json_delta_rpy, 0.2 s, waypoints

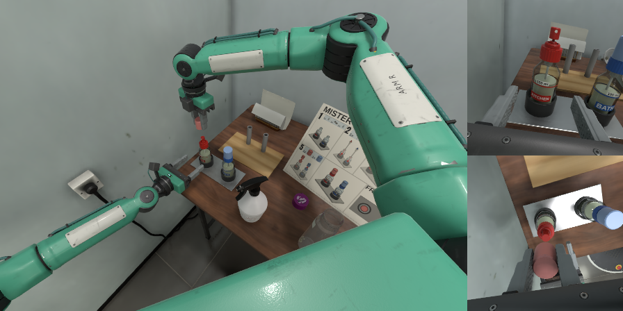R 659 -79 228, 0 0 -100, -86 -50 0, 29. L 616 -22 82, 58 -80 -13, -81 -59 0, 73. Base. Head -18 49. Camera 130 -24 668, 62 -20 -76, -31 -95 0

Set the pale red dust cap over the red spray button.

{"right": {"position": {"x": 0.0, "y": 0.1, "z": 0.0}, "grip": 0.21}, "left": {"position": {"x": 0.0, "y": -0.2, "z": 0.0}}}
